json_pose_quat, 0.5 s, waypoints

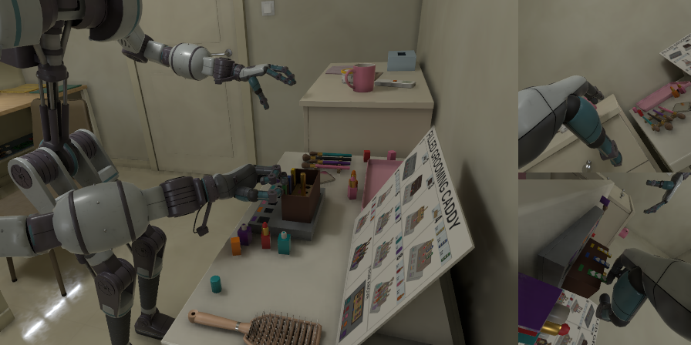R 663 -69 123, 100 -1 -1, 1 99 10, 12, tips 24 36 133, 26 82 136, 9 54 93. L 490 498 206, 67 -6 -74, -74 7 -67, 119, tips 22 14 152, 30 -130 154, 6 -130 154. Base. Camera 864 -794 528, -31 84 -44, 95 31 -7
{"right": {"position": [0.663, -0.069, 0.123], "rotation": [0.704, 0.040, 0.708, 0.032], "gripper": 0.012, "thumb": [0.024, 0.036, 0.133], "index": [0.026, 0.082, 0.136], "middle": [0.009, 0.054, 0.093]}, "left": {"position": [0.490, 0.498, 0.206], "rotation": [0.243, -0.629, 0.690, -0.265], "gripper": 0.119, "thumb": [0.022, 0.014, 0.152], "index": [0.030, -0.130, 0.154], "middle": [0.006, -0.130, 0.154]}, "base": [0.000, 0.000, 0.000]}

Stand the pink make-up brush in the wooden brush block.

{"right": {"position": [0.630, -0.068, 0.139], "rotation": [0.703, 0.039, 0.710, 0.025], "thumb": [0.024, 0.035, 0.133], "index": [0.026, 0.081, 0.135]}, "left": {"position": [0.491, 0.498, 0.206]}}
